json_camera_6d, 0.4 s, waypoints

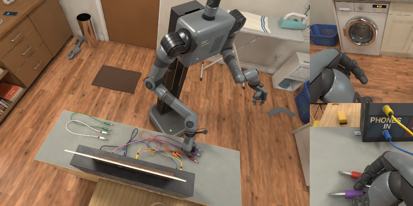R 245 318 1063, 42 64 65, -60 73 -32, 0, tips 16 35 123, 24 58 125, 6 45 63, -14 42 56. L 684 2 1106, -5 91 41, -96 6 -26, 12, tips 17 -27 123, 25 -66 125, 6 -44 75, -13 -40 67. Base. Camera 1076, 5 -52 -85
{"right": {"position": [0.245, 0.318, 1.063], "rotation": [0.678, 0.251, -0.691, -0.602, 0.730, -0.324], "gripper": 0.000, "thumb": [0.016, 0.035, 0.123], "index": [0.024, 0.058, 0.125], "middle": [0.006, 0.045, 0.063], "ring": [-0.014, 0.042, 0.056]}, "left": {"position": [0.684, 0.002, 1.106], "rotation": [0.262, 0.403, -0.877, -0.964, 0.064, -0.259], "gripper": 0.012, "thumb": [0.017, -0.027, 0.123], "index": [0.025, -0.066, 0.125], "middle": [0.006, -0.044, 0.075], "ring": [-0.013, -0.040, 0.067]}, "base": [0.000, 0.000, 0.000]}

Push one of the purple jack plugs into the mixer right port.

{"right": {"position": [0.275, 0.315, 1.046], "rotation": [0.695, 0.234, -0.680, -0.577, 0.746, -0.333], "gripper": 0.000, "thumb": [0.019, 0.041, 0.122], "index": [0.024, 0.052, 0.123], "middle": [0.006, 0.045, 0.064], "ring": [-0.013, 0.042, 0.057]}, "left": {"position": [0.684, 0.002, 1.106], "rotation": [0.262, 0.403, -0.877, -0.964, 0.064, -0.259], "gripper": 0.012, "thumb": [0.017, -0.026, 0.123], "index": [0.025, -0.066, 0.125], "middle": [0.006, -0.044, 0.074], "ring": [-0.013, -0.040, 0.067]}, "base": [0.000, 0.000, 0.000]}
